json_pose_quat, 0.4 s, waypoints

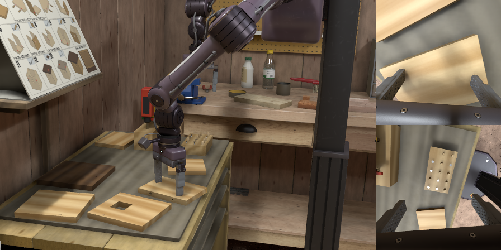R 371 -55 249, 0 0 -100, -94 -34 0, 110. L 332 375 40, -1 -1 -100, 77 -64 0, 109. Base. Camera -108 1699 595, 27 -93 -26, -96 -29 2
{"right": {"position": [0.371, -0.055, 0.249], "rotation": [0.000, 0.819, -0.574, -0.002], "gripper": 0.110}, "left": {"position": [0.332, 0.375, 0.040], "rotation": [0.002, 0.905, 0.425, -0.004], "gripper": 0.109}, "base": [0.000, 0.000, 0.000]}

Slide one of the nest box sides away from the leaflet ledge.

{"right": {"position": [0.371, -0.054, 0.249], "rotation": [0.001, 0.819, -0.574, -0.002]}, "left": {"position": [0.324, 0.376, 0.029], "rotation": [0.007, 0.915, 0.403, -0.012], "gripper": 0.110}}
